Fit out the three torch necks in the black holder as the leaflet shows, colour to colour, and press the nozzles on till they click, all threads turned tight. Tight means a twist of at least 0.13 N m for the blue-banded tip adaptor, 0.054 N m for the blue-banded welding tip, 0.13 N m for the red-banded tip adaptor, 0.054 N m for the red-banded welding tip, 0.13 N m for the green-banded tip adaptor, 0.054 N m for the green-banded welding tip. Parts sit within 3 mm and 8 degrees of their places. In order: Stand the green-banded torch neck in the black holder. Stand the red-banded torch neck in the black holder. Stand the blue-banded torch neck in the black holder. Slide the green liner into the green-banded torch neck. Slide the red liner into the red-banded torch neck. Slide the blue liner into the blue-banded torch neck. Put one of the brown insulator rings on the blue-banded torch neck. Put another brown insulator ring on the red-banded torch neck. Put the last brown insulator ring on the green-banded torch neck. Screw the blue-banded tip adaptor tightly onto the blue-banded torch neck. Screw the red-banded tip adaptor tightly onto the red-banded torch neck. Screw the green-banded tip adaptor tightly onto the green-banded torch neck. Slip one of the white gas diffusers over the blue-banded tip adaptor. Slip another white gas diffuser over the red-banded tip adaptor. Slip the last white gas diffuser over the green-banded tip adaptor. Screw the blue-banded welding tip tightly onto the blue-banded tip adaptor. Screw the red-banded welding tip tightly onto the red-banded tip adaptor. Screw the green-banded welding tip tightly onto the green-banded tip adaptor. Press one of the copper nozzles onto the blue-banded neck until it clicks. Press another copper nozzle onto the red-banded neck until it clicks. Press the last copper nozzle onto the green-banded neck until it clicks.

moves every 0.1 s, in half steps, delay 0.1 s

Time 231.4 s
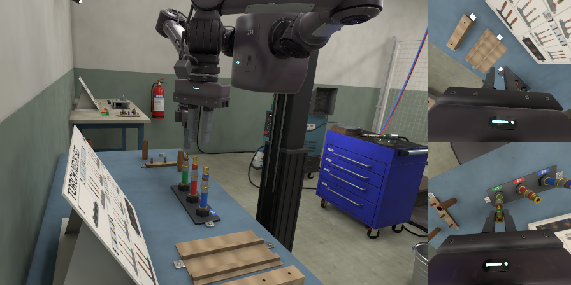C515 R477566485500600501515501401018e452461544 L488539400500600500413500549020e561459402

hold
hold
hold
R502498506
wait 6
R500514504499500498500
R500528504
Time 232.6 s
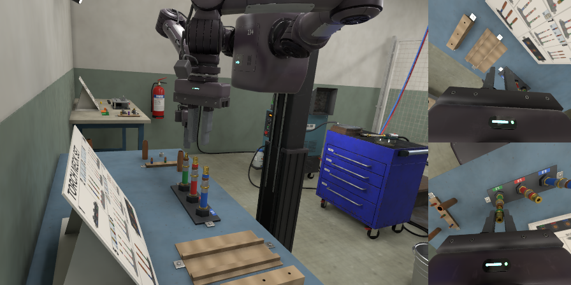C515 R477566485500600501515501401018e452461545 L488539400500600500413500549020e561459402

R501528502499500498500
R501522502
R502522503
R501520502
R501512502
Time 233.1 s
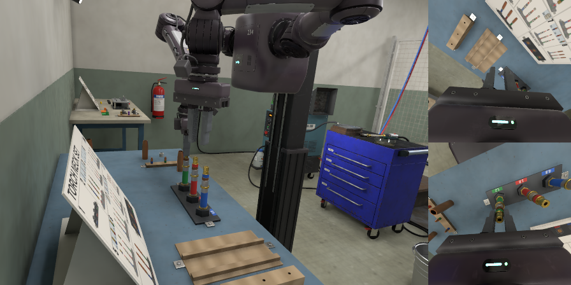C515 R477573485501600500515500401018e452465544 L488539400500600500413500549020e561459402

hold
hold
hold
R502504503500546500500
R503504505500596500500
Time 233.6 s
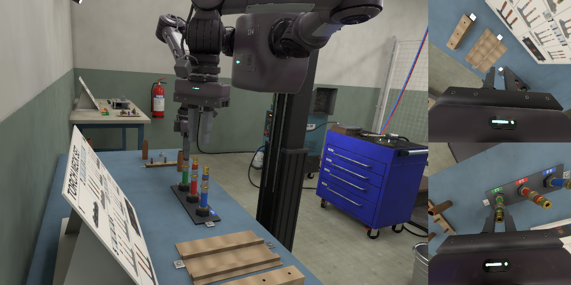C515 R477574485501600500510500401018e452466543 L488539400500600500413500549020e561459402

R503504505500612500500
R502504503499614498500
R502504503500614500500
R502504503500614500500
R502504503500614500500
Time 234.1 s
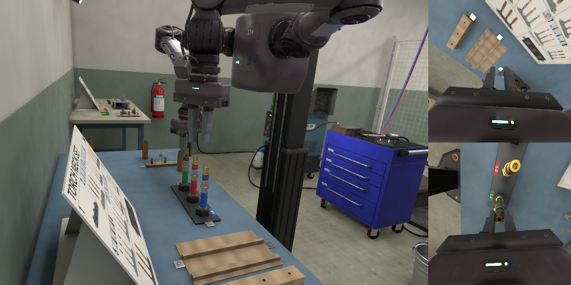C515 R477574485501600499418500442018e450475547 L488539400500600500413500549020e561459402

R502504503500614500500e500514504
R502504503498614501500e502502499
R502504503498614501500e502500496
R502504503500614500500e503500493
R502504503500612500500e503502493
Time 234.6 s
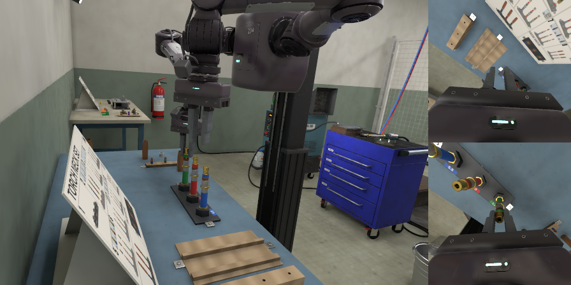C515 R477575485499600499411500545018e449479549 L489539400500600500413500549020e561458402

R502504503500614500500e503498493
R501504502500614500500e503496493
R501506502500614500500e505500490
R502506503500614500500e505500490
R500506504500614500500e502502496
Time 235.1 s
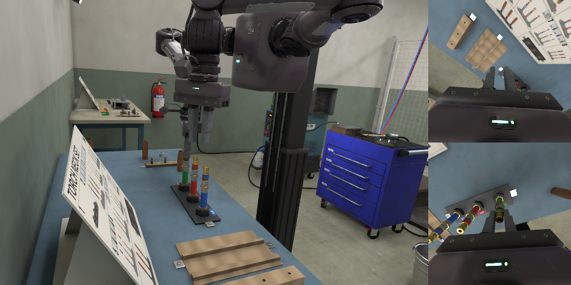C515 R478575485499600500497500600018e450478547 L489539400500600500413500549020e561458402

R499506503500614500500e502502496
R499506503500614500500e502506499
R500506504500614500500e502504496
R500506504500614500500e502504496
R500506504500614500500e502504496
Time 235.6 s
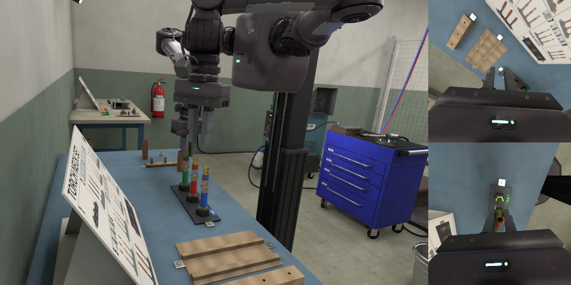C515 R478575485499600501587500550018e450477546 L489539400500600500413500549020e561458402

R500506504499614498500e499506503
R500506504500614500500e499508506
R500506504500612500500
R500506504500606500500e499528510
R500506504500566500500
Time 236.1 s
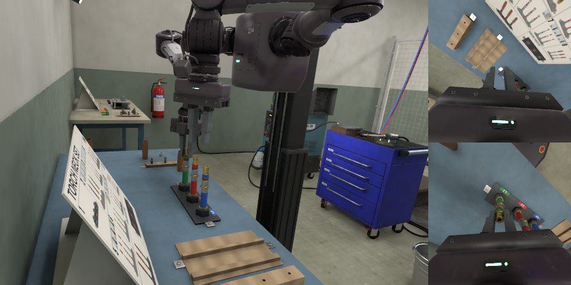C515 R477575485501600501585500448018e450480547 L488539400500600500413500549020e561458402

R502506503500524500500
hold
hold
R502506503500500500510
R502506503500500500508
hold
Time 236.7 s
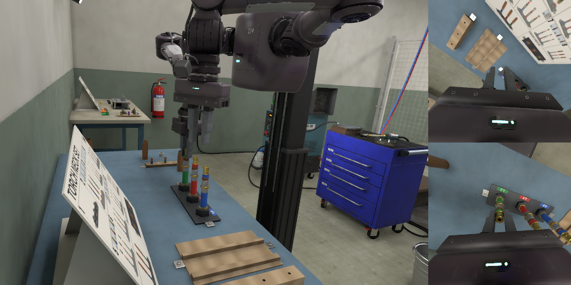C515 R477575485501600501573500432018e450481548 L488539400500600500413500549020e561458402

hold
R500498504500492500500
R500496504500452500500
R502498503497410499500
R502498503499390498500e504466483
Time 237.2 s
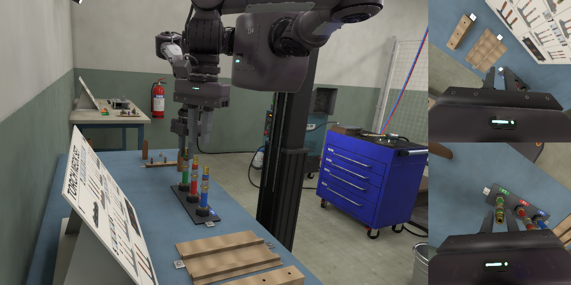C515 R477575485501600501588500453026e450481548 L488539400500600500413500549020e561458402

R499498503500388500500
R501498502498388501500
R502498503500388500500e507464481
R502498503500388500500
R501498502500388500500
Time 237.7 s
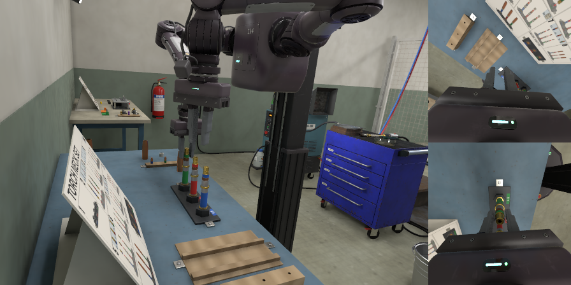C515 R477575485500600501583500555026e451471544 L488539400500600500413500549020e561458402

R501498502500386500500e511460484
R500498504499388498500
R500498504499388498500
R502498503500388500500e517464482
R501498502500388500500e515476483
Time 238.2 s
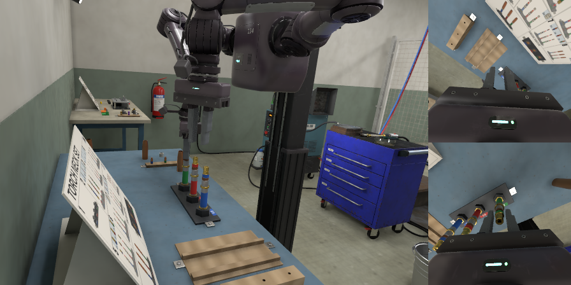C515 R477575485500600500490500600026e454461540 L488539400500600500413500549020e561458402

R501498502500388500500e504494495
R501498502499388498500e502496499
R500498504499386498500e502498499
R500498504498386501500e500502500
R501498502498388501500e502502496
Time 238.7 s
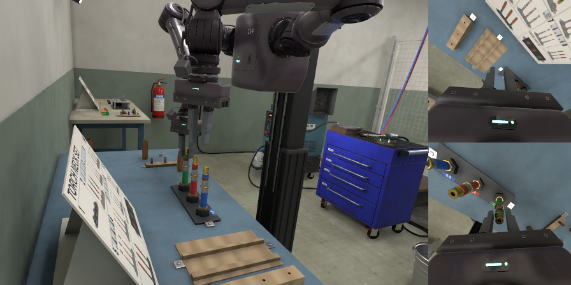C515 R477575485500600500407500538026e456457539 L488539400500600500413500549020e561458402

R502498503500388500500e504500495
R502498503500388500500e502504496
R502498503500388500500e497508502
R501498502500388500500e501504497
R501500502500388500500e504498495
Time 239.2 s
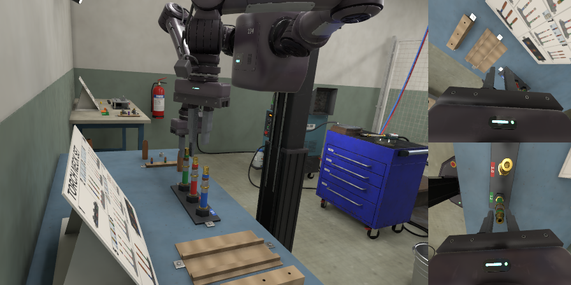C515 R477575485500600500423500436026e456457539 L488539400500600500413500549020e561458402

R502498503500396500474e502504496
R502498503500436500500e497508502
R499498503500478500500
hold
hold
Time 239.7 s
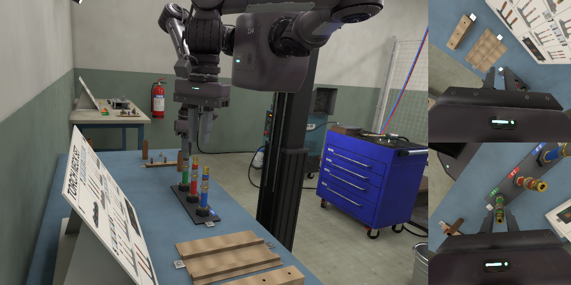C515 R477575485500600500474500404021e456457539 L488539400500600500413500549020e561458402

R502498503500500500500
R502498503500508500500
R502500503500548500500
R502500503500590500500
R502500503500608500500
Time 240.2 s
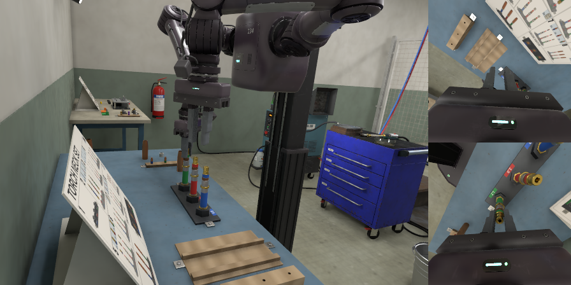C515 R477575485500600500450500413018e455459540 L488539400500600500413500549020e561458402

R502500503500612500500
R502500503500614500500
R502500503500612500500
R502500503500612500500
R501500502500612500500
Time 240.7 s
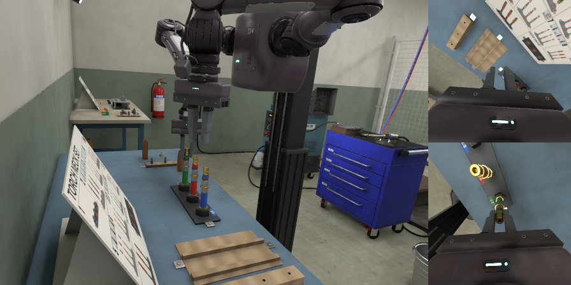C515 R477575485500600500400500503018e451470545 L488539400500600500413500549020e561458402

R499500503500612500500
R500500504500612500500
R502500503500614500500e502512499
R502500503500612500500e503500493
R502500503500612500500e503498493
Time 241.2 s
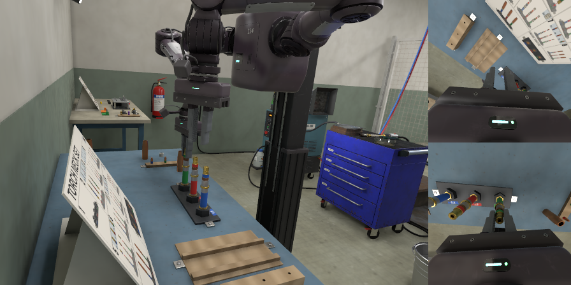C515 R477575485500600500456500590018e450478548 L488539400500600500413500549020e561458402

R502500503500612500500
R500500504500612500500e502504496
R500500504502614499500e504496491
R502500503502614499500e503498493
R502500503500612500500e503498493
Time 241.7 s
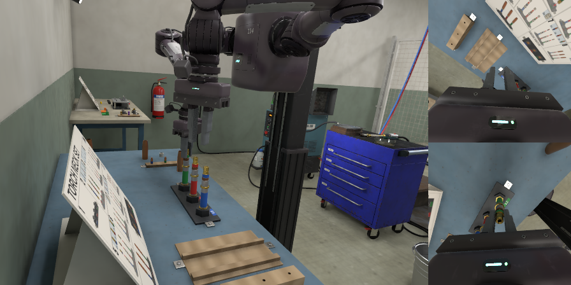C515 R477575485500600500559500581018e450478548 L488539400500600500413500549020e561458402

R502500503500612500500e502502496
R502500503500612500500e502504496
R500500504500612500500e502506496
R500500504502612499500e503498493
R502500503500612500500e502506499
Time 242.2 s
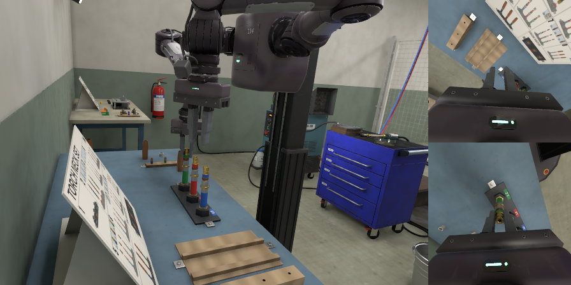C515 R477575485500600500599500487018e450479548 L488539400500600500413500549020e561458402

R502500503500606500500
R500500504500566500500
R500500504500522500500
hold
hold
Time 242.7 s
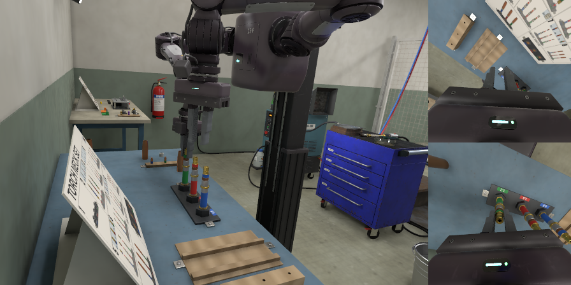C515 R477575485500600500573500432018e450481549 L488539400500600500413500549020e561458402

R501500502500500500510
R501500502500500500509
hold
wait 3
R502498503500474500500
R502498503500428500500e501474490
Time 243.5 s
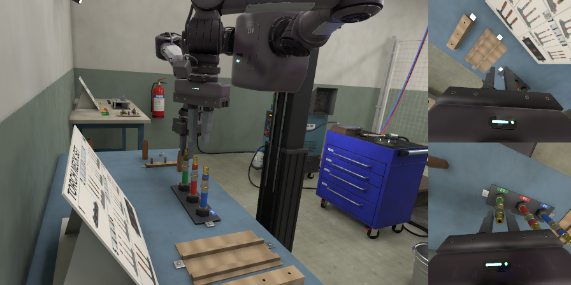C515 R477575485500600500573500432027e450482549 L488539400500600500413500549020e561458402

R499498503500398500500
R499498503500388500500
R501498502500386500500e507464481
R502498503500388500500
R502498503500388500500
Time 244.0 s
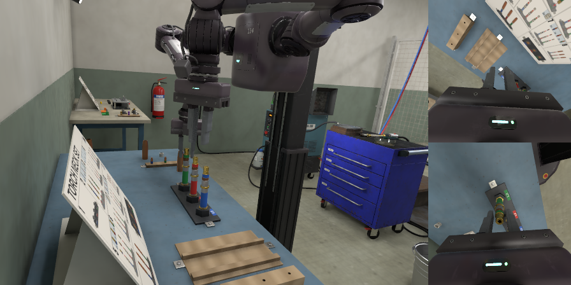C515 R477575485500600500599500516027e450473546 L488539400500600500413500549020e561458402

R502498503500386500500e512462481
R501498502500388500500
R501498502500388500500
R499498503499388498500e518462479
R500498504500388500500
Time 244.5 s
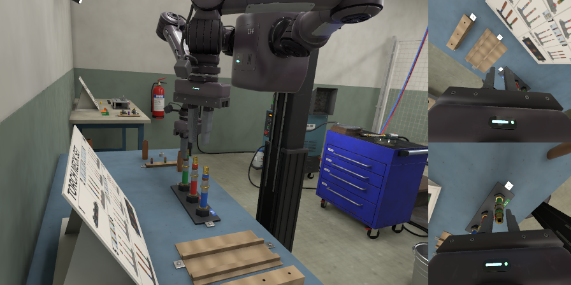C515 R477575485500600500532500595027e453463541 L488539400500600500413500549020e561458402

R500498504500388500500e511480488
R502500503500388500500e506492494
R501498502499388498500e504498495
R499498503500388500500e498502501
R499500503498388501500e498504501
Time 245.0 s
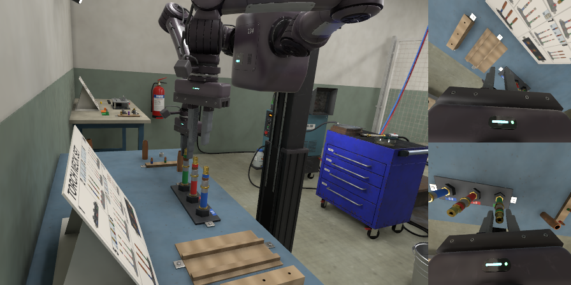C515 R478575485500600501432500573027e456457538 L488539400500600500413500549020e561458402

R501500502500388500500e502502496
R501498502500388500500e502500496
R502498503500386500500e500500500
R502498503500386500500e500502500
R501498502500388500500e502500496
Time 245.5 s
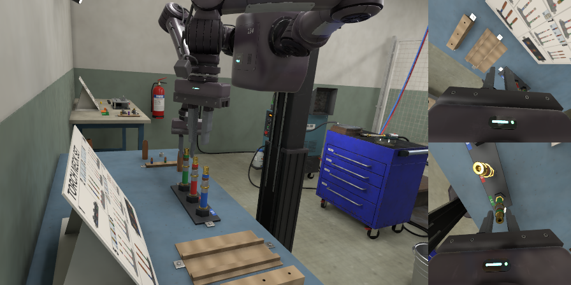C515 R477575485500600500403500474027e456457538 L488539400500600500413500549020e561458402

R501498502500388500500e502500496
R502500503500388500500e498504501
R502500503500414500473
R501498502500460500500e502500496
R501498502500490500500
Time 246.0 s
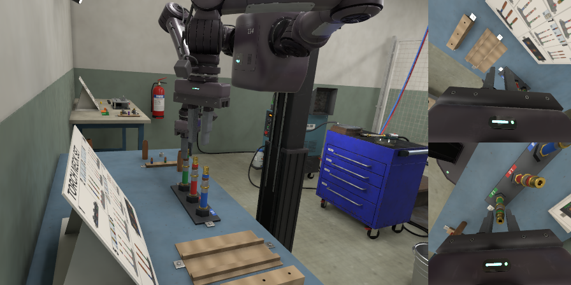C515 R477575485500600500469500405027e456456538 L488539400500600500413500549020e561458402

hold
hold
hold
R500500504500526500500
R502500503500572500500
